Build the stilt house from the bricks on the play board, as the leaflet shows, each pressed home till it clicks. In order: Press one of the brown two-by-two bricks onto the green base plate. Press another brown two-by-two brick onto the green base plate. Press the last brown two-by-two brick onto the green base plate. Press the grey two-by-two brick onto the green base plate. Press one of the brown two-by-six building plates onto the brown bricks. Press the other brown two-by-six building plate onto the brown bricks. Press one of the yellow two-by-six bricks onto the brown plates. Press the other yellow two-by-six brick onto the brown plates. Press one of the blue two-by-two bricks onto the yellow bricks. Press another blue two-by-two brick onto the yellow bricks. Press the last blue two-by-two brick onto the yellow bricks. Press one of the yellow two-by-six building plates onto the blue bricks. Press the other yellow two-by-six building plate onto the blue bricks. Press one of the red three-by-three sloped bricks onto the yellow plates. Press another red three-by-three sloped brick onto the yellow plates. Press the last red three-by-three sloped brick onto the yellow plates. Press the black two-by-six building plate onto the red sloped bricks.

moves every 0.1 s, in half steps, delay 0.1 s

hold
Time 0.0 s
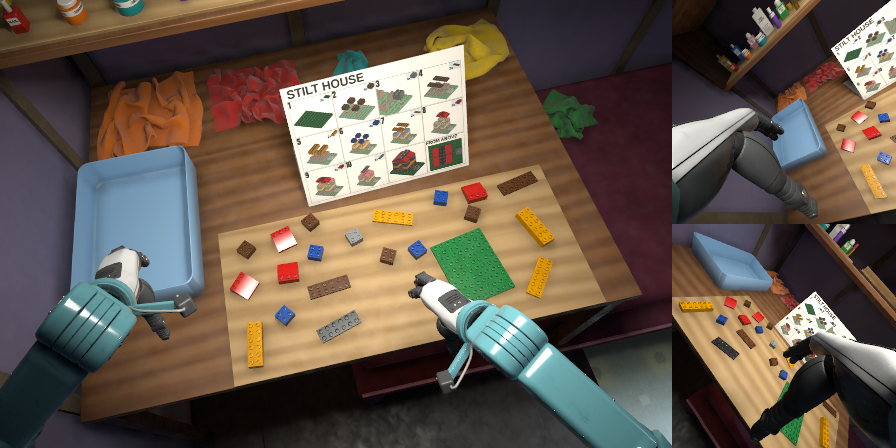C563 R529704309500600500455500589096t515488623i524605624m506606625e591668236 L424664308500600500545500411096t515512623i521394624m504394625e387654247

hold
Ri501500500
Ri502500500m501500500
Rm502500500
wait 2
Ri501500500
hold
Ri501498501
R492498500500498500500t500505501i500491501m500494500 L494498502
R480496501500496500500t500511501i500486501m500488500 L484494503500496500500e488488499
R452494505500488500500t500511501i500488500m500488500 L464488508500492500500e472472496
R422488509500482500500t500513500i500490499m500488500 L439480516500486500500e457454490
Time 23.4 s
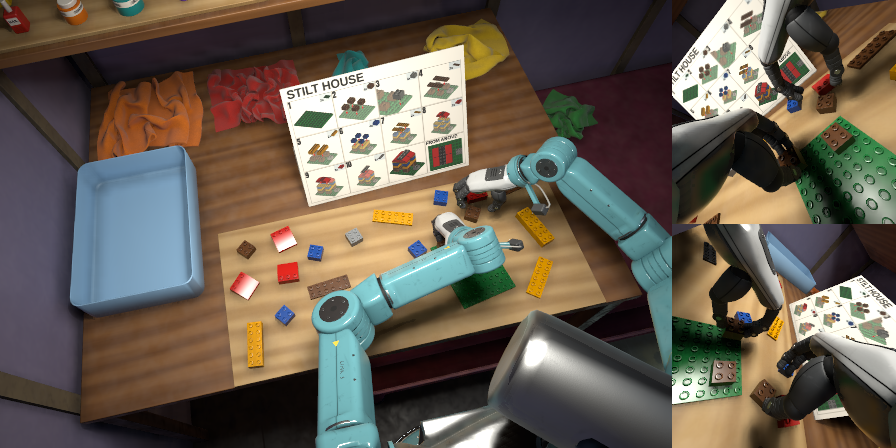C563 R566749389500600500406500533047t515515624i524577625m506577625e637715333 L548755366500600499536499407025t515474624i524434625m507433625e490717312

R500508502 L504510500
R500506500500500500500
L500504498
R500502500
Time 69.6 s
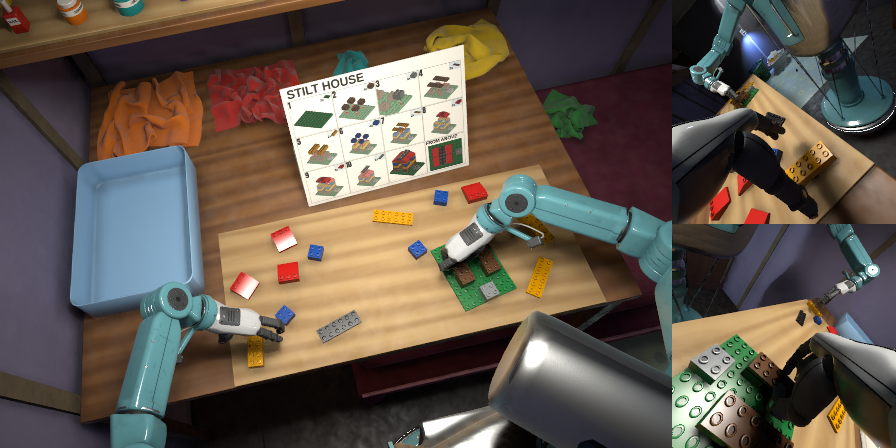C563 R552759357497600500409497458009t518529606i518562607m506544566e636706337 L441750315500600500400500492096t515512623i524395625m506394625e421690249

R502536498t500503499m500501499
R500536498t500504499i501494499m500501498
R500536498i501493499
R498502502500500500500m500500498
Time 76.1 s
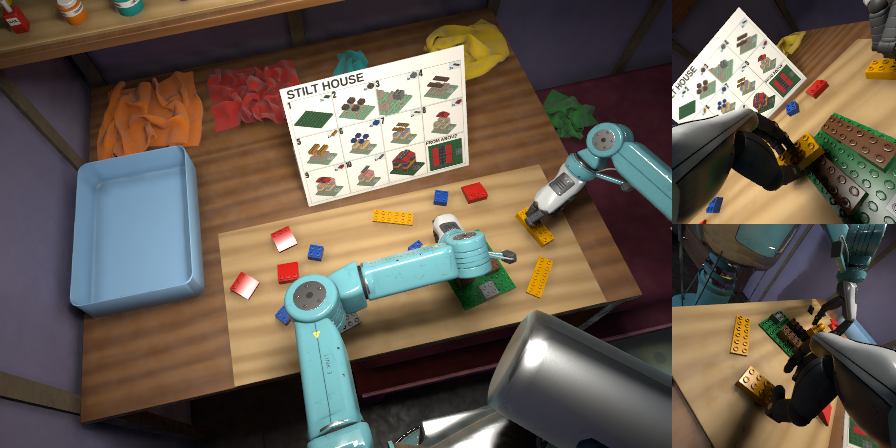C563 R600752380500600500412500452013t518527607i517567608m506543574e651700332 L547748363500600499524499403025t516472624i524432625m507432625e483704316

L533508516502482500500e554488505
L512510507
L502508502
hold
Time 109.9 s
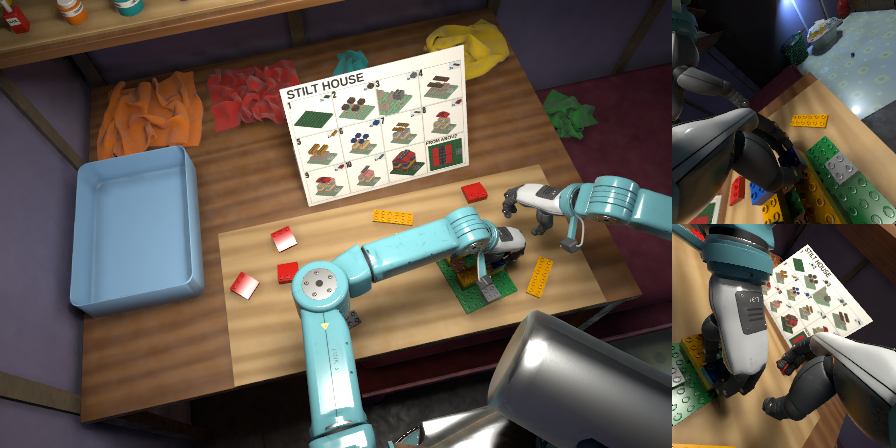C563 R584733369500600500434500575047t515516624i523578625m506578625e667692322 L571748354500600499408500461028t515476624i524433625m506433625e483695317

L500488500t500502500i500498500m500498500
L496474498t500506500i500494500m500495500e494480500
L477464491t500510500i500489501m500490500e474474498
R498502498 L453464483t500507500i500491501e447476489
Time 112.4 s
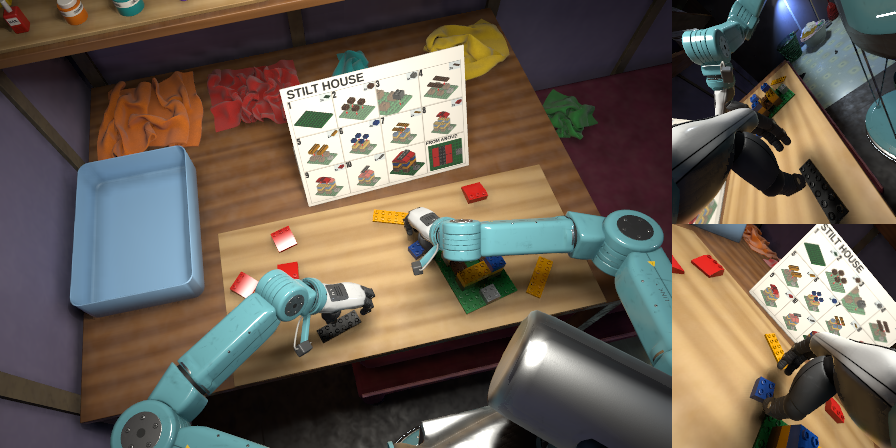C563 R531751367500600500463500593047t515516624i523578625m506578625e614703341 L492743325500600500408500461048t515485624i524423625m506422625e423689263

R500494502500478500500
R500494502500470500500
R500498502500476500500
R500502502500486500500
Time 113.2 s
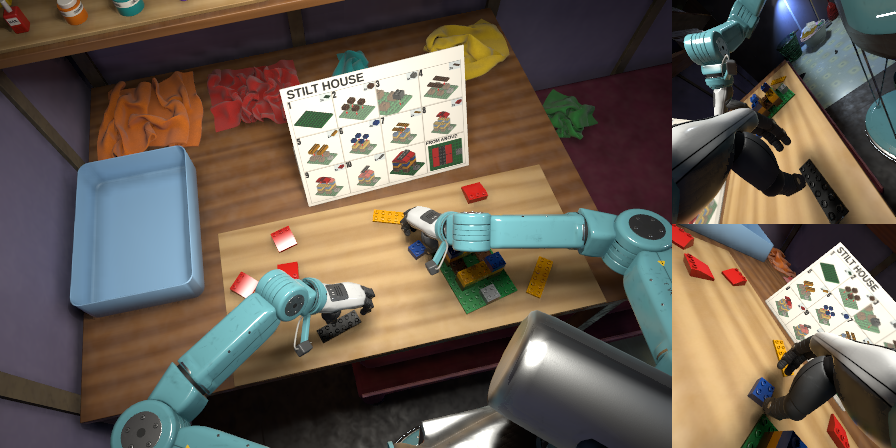C563 R531751368500600500444500583047t515516624i523578625m506578625e619703341 L492743325500600500408500461048t515485624i524423625m506422625e423689263

hold
hold
hold
R498512498
R498524498500498500500
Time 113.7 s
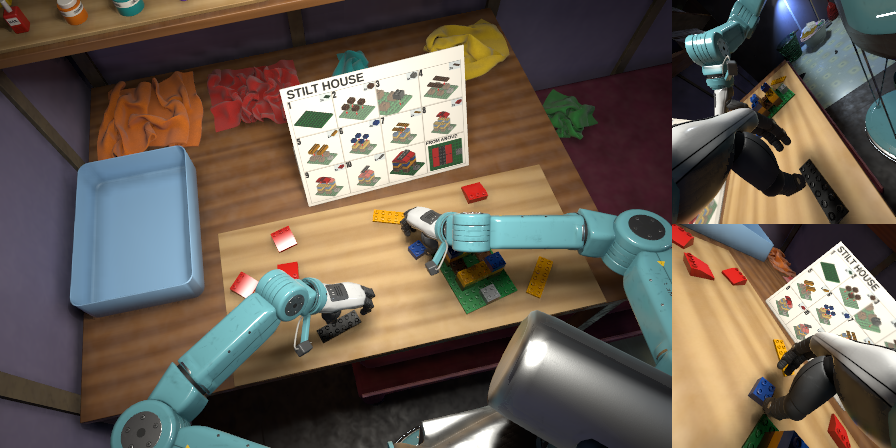C563 R531751368500600500444500583047t515516624i523578625m506578625e619703341 L492743325500600500408500461048t515485624i524423625m506422625e423689263

R500532500
R500534500e500512496
R500532500e500510498
R500526500t500502500i500497500m500498500
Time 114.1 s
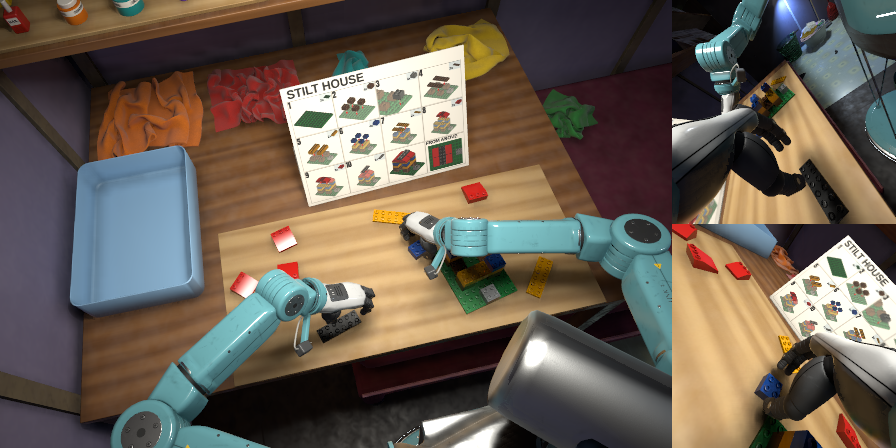C563 R531757368500600500444500583047t515516624i523578625m506578625e618706340 L492743325500600500408500461048t515485624i524423625m506422625e423689263

R500516500t500508500i500492500m500492500
R500506500t500511500i500488500m500489500
Rt500511500i500488500m500489500
Rt500509500i500495500m500496500
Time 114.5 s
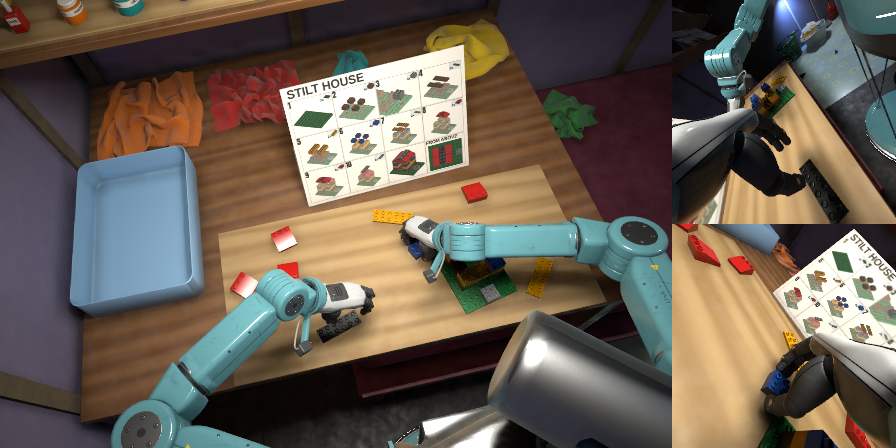C563 R531761368500600500444500583035t515522624i523571625m506571625e618708340 L492743325500600500408500461048t515485624i524423625m506422625e423689263

Rt500499500i500499500m500501500
Rt501514496i499493498m500495498
Rt503528490i498485495m499487495
Rt504538483i497480492m499481492
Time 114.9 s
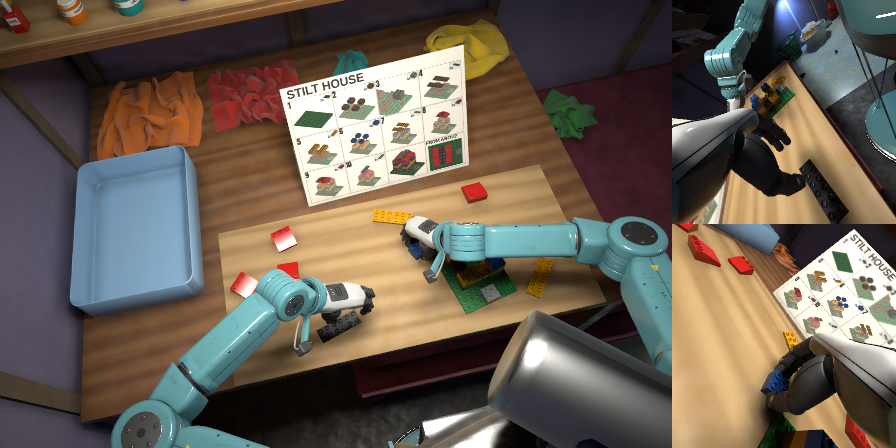C563 R531761368500600500444500583029t515524624i524567626m506569625e618708340 L492743325500600500408500461048t515485624i524423625m506422625e423689263

R500498500t504536484 L500500502
R500488500t504537484i498478492m499480492 L505502510500496500500
R502472500 L509504522500490500500
R508446494500502500500 L519508547500478500500
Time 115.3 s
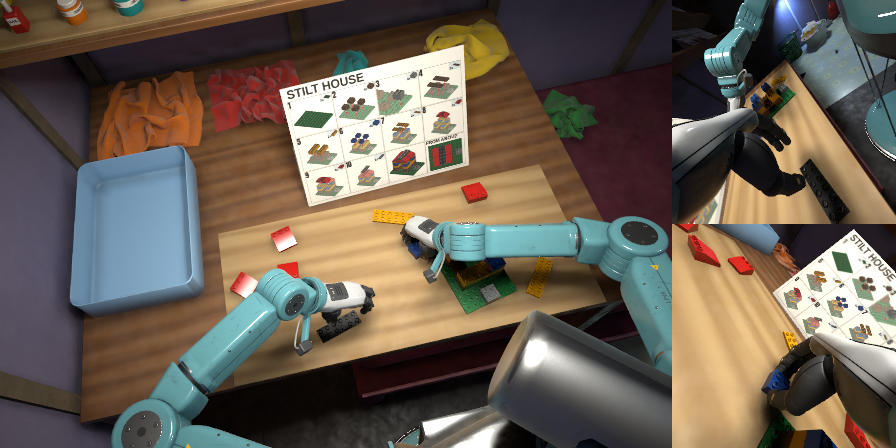C563 R531760368500600500444500583025t515527624i523567625m506567625e618707340 L492743326500600500408500460048t515485624i524423625m506422625e424690264

R517422485498504500500 L528512570500468500500
R533414474498508500500e528454506 L537514590500460500500
R548424461500510500500 L542516602500456500500
R567452444500514500500 L544516608502452500500
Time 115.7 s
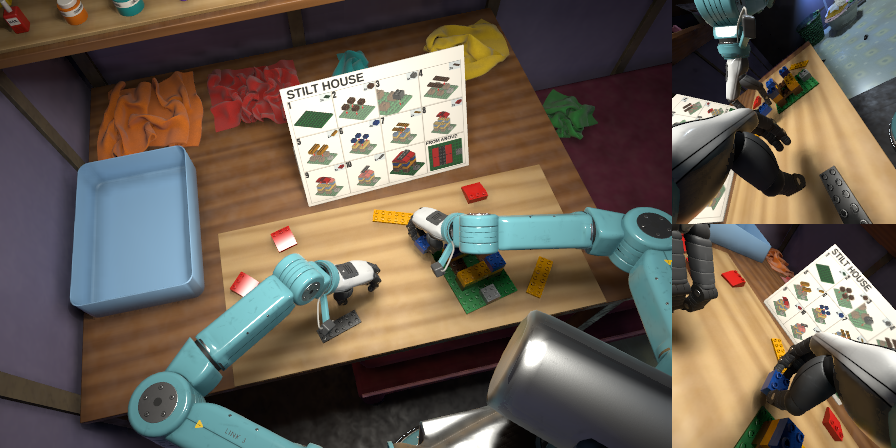C563 R535745365500600500446500584025t515526624i525566625m506567625e622700341 L497746339500600499419499442048t515485624i524423625m506422625e428691275

R582486433500518498500t505538483 L544518608502452500500
R580512435498518498500 L544516610502452500500
R565524446498516500500 L542516610502452500500e573510580
R540526466e529510490 L542516608502452500500e580508575
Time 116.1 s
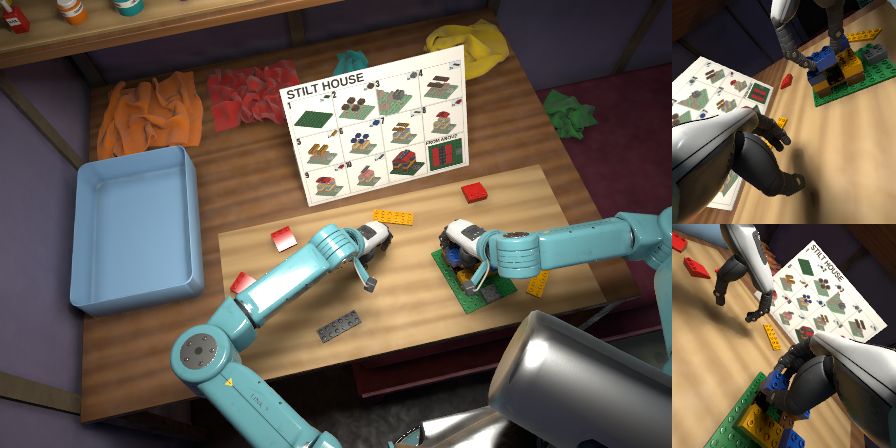C563 R550740352500600501456499590025t515526624i525566625m506567625e634699339 L507749362500600499443499418048t515485624i524423625m506422625e440694293

R519524483500504498500 L542516606502452502500e588510569
R506516494500502498500 L537516594504458502500e587512557
R502510498 L530514576504466502500
R500504500 L519512549502478500500
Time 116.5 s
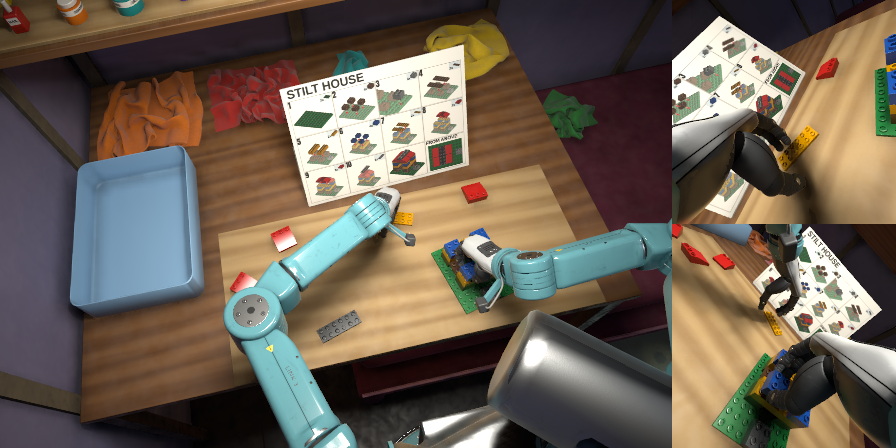C563 R556745347500600501461499592025t515526624i525566625m506567625e638701337 L515753384500600499473499404048t515485624i524423625m506422625e458696308

L509510523502488500500
L503508510
L500506502
L500504500
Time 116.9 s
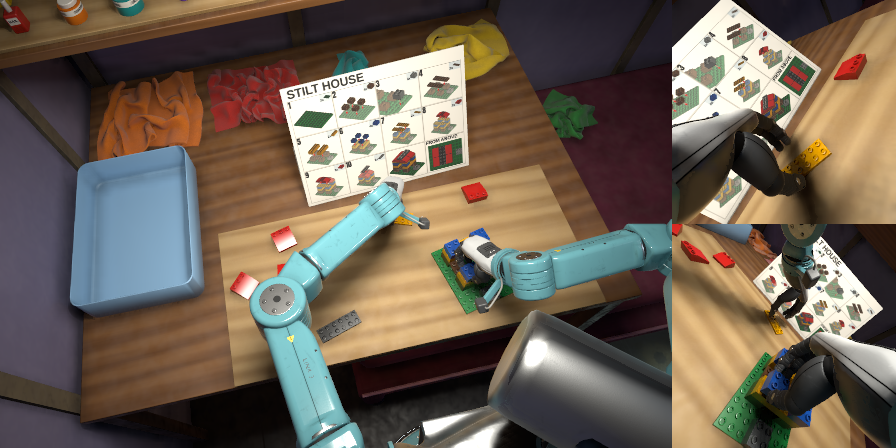C563 R556745347500600500461500592025t515526624i525566625m506567625e638701337 L518755390500600500484500401048t515485624i524423625m506422625e466698312

hold
L500502500
hold
hold
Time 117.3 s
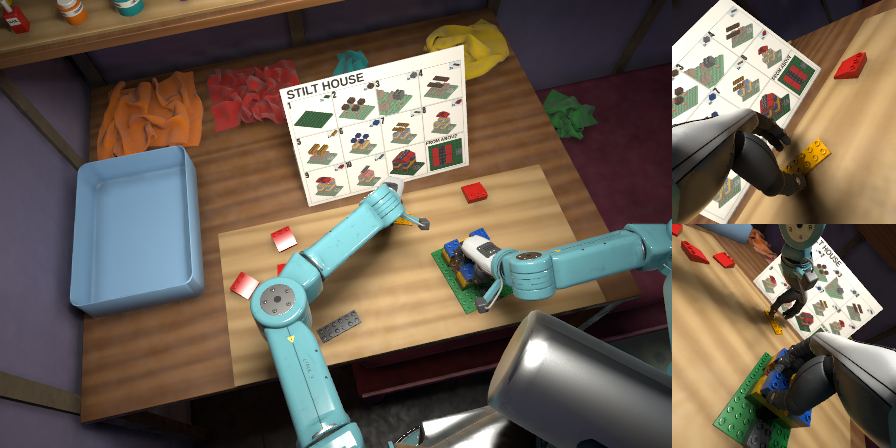C563 R556745347500600500461500592025t515526624i525566625m506567625e638701337 L518756391500600500484500401048t515485624i524423625m506422625e466698312

hold
Li500498501m500501500
Lt500506501i498491502m499509497
Lt500516501i495482501m499526480
Rt506538483 Lt500524499i493479499m499532461
Lt500522498i494481497m500524455
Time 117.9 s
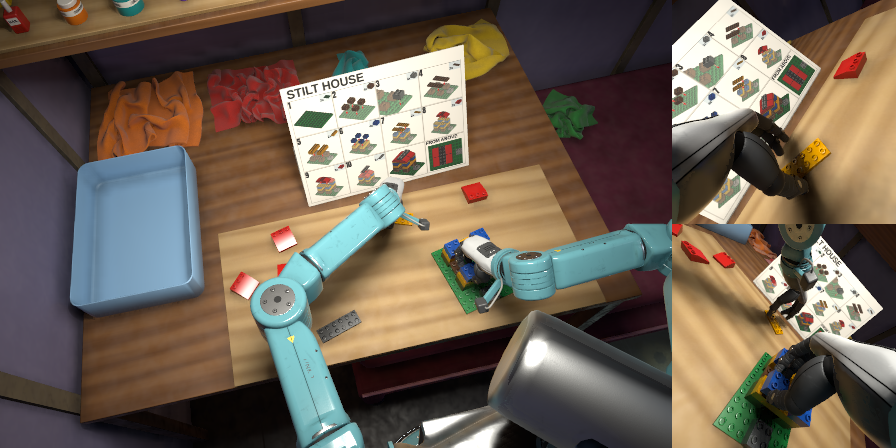C563 R556745347500600500461500592025t515526624i525566625m506567625e638701337 L518756390500600500484500401055t515494625i521410627m506440614e466698312

Li498488497
Li498495498m501503489
Lm501500495
hold
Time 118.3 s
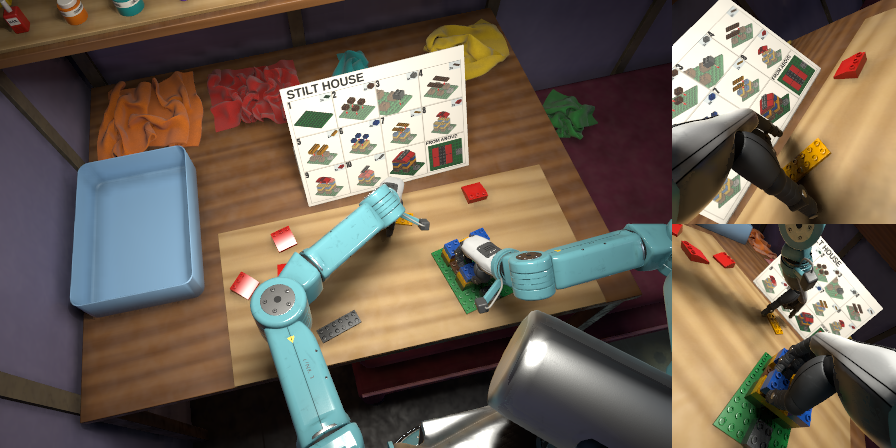C563 R556745347500600500461500592025t516526624i525566625m506566625e638701337 L518756390500600500484500401070t515512623i516397625m506457577e466698312

hold
hold
hold
R500506502
R498512502500498500500
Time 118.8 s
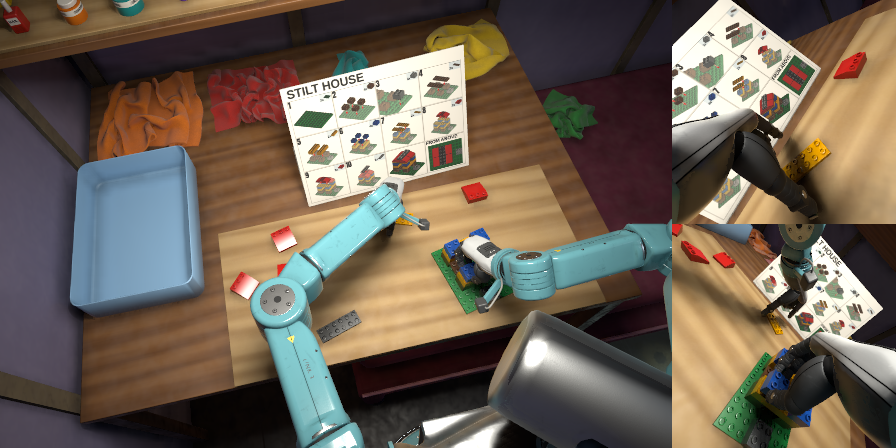C563 R556745347500600500461500592025t516526624i525566625m506566625e638701337 L518756391500600500484500401070t515512623i516399625m506456574e466698312

R498512502
R498508502
R498504500
R498504498
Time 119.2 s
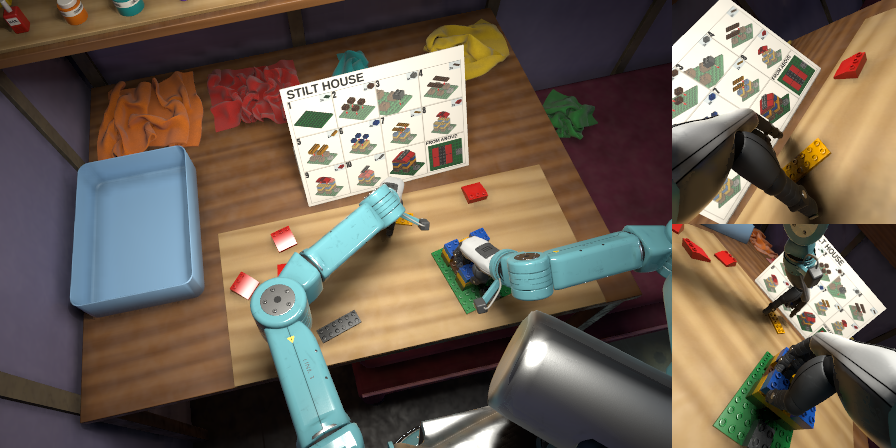C563 R556747348500600500460500592025t516526624i525566625m506566625e638702337 L518756390500600500484500401070t515512623i516399625m506456574e466698312

R500504496
R502504496
R504504500
hold
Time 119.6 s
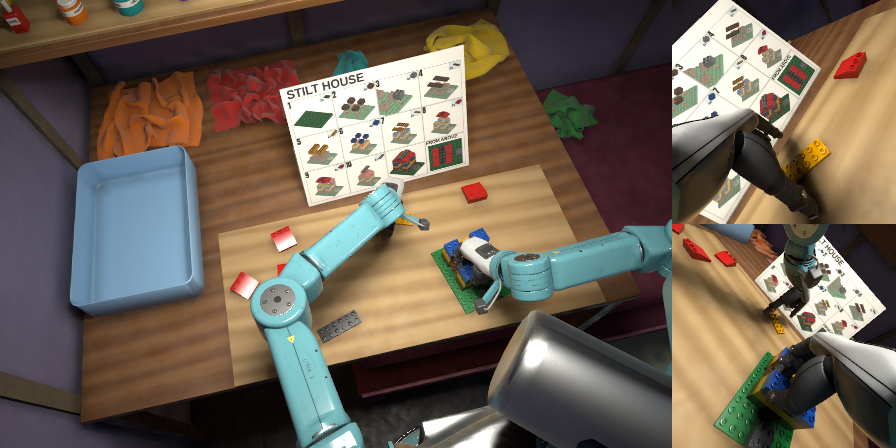C563 R556747348500600500460500592025t517526624i525566625m506566625e638702337 L518756390500600500484500401070t515512623i516399625m506456574e466698312

R500502502
R498504500
R498512500
R500520500
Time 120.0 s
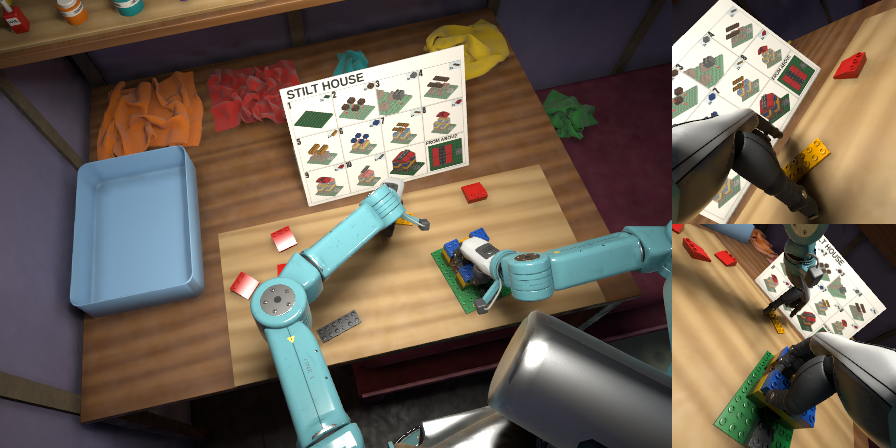C563 R556747348500600501460499592025t517526624i525566625m506566625e639703337 L518756390500600500484500401070t515512623i516399625m506456574e466698312

R500526500
R500526500500500498500
R502526500
R502526500
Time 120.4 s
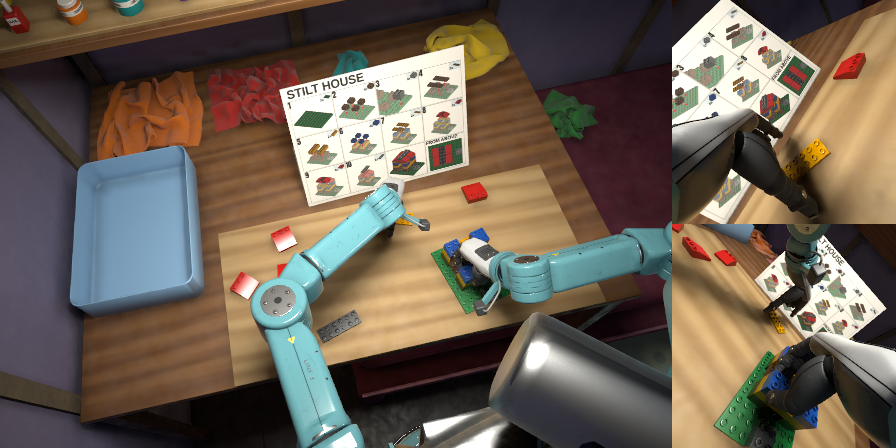C563 R556749348500600502460498592025t516525624i525565625m506565624e638703337 L518756390500600500484500401070t515512623i516399625m506456574e466698312

hold
hold
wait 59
R502514498 L500504502t500495501i499500500
R502504498t502529490i497486496m500488495 L500506504t500489501i499506500
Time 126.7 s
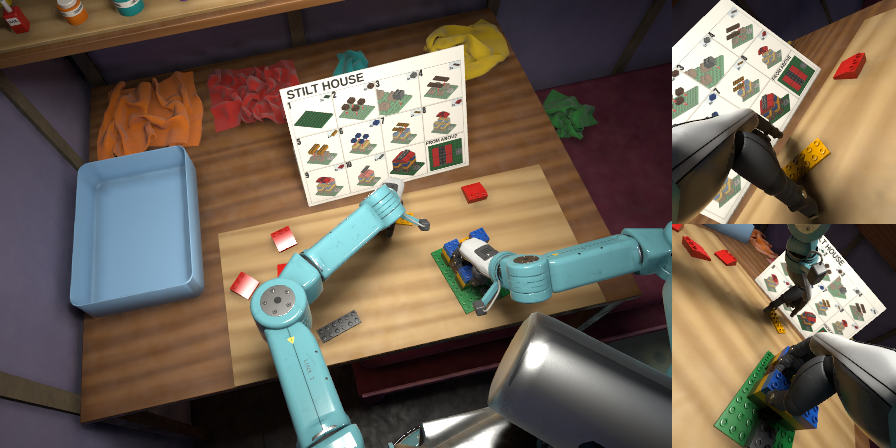C563 R556749348500600501460499592025t516525624i525565625m506565624e638704337 L518756390500600500484500401070t515512623i516399625m506456574e466698312

R502502498t500510498i499495499m500496499 L500506502500498500500t500485501i500511500
R502500498t500499500i500500499m499500500 L500504500t500487497i500510498
Rt500498500i500501500m499500500 L500506500t500489492i500510491
R500498500t500498500i500501500m500501500 Lt501487483i501511483
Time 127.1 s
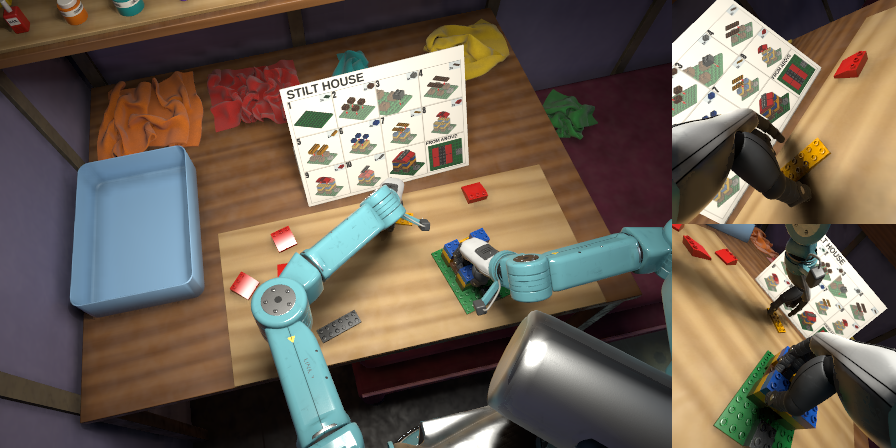C563 R556748348501600501460500592029t516523624i525566625m506566625e638703337 L518757391500600500485500401048t515496623i515411625m506456574e466699312

R500488500i500502500m500502499 L502506500t501490485i501511484
R504474502500498500500t500495500i500505500m500506500 L500506500t500489489i501510490
R528466502500488500500t500491499i500510500m500511500 L500508500t500489496i501510497
R560466505500472500500t499493500i499509500m501509501 L500512502t501489499i501505500
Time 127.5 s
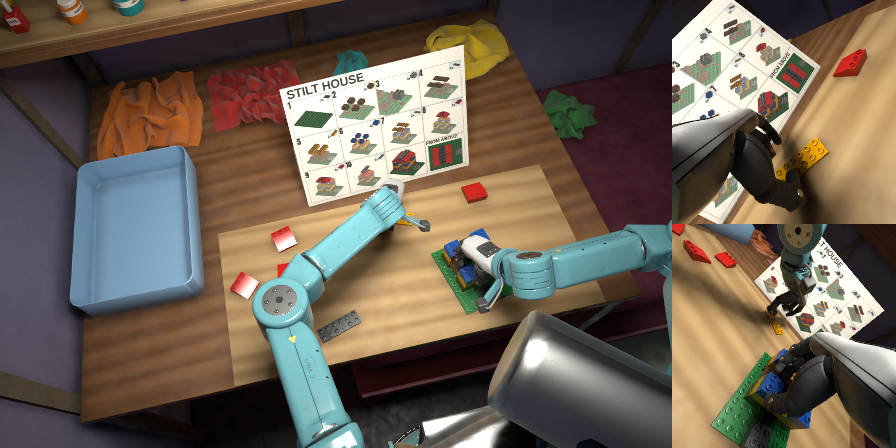C563 R557744348501600501458500591035t516520624i525570625m506570624e639702337 L518758391500600500485500401027t516482607i516425608m506456574e467699312

R599480506498454500500t499497500i499506500e638460432 L502522500500498500500t501497500i501505500
R625498507498444500500 L502532500i500504500
R626514505498444502500 L500532500t500502500i500504500
R613530506498448502500t500501500 L500522500t500499500
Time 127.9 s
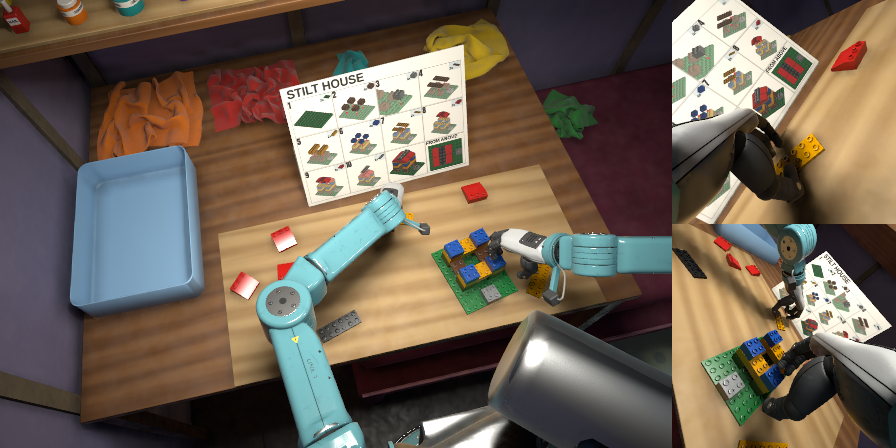C563 R578742349501600500431500572048t515515624i524577625m507577625e664695324 L518763391500600500486500401018t517477607i517432608m506456574e468701312

R593550507498458500500 L500514500t500498500
R572564506500468500500 L500510500t500498499i501503499m500500499
R546556503500478500500 L500506500t500498500i500502500m499500500
R522536501500488500500 L500504500t501495500i501505500
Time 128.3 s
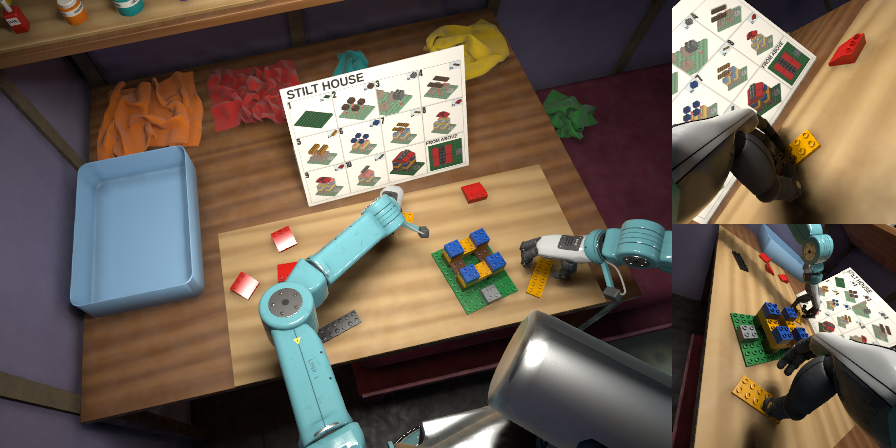C563 R596752350500600500413500550047t515516624i524577625m507577625e680692305 L518765391500600500486500401015t517475606i518434607m506456574e468703311

R508518500 Li500504500m500500501
R502510500 Lt500496500i500505500
Lt500497500i500505500
Lt500500499i500501500
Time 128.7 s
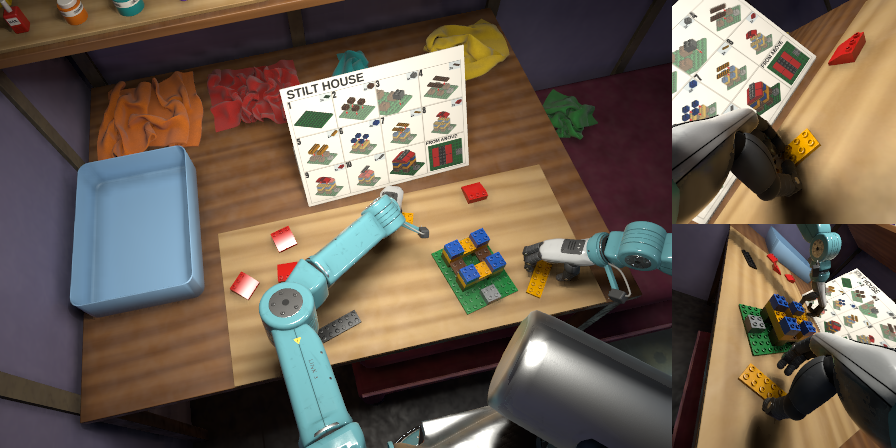C563 R598756350499600500412500547047t515516624i524577625m507577625e680693303 L518766391500600500486500401009t518471607i518438608m506456574e468703311

Li500502499m500500499
Lt501497498i501503498m500500497
Lt500495498i501505497
Lt500496499i501504498m500500497
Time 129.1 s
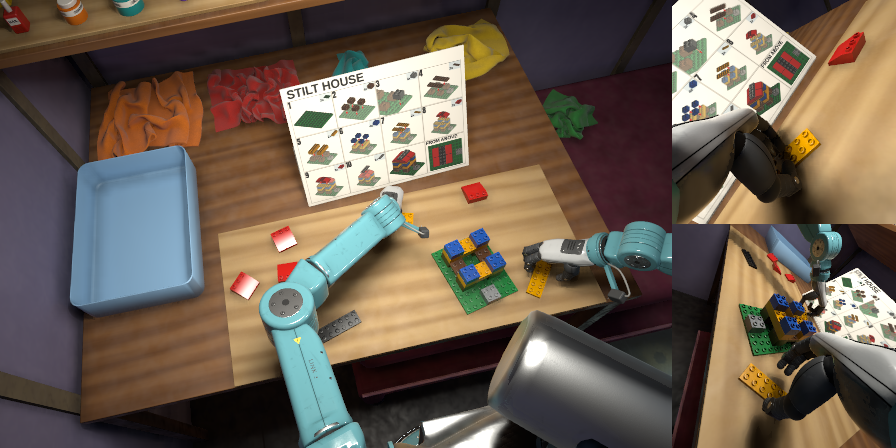C563 R598756350500600500412500547047t515516624i524577625m507577625e680693304 L518766391500600500486500401008t518471606i518439608m506456572e468703311

Li501505498m500500497
Li501504498m500500497
Lt500498499m500500497
L500496500m500500497
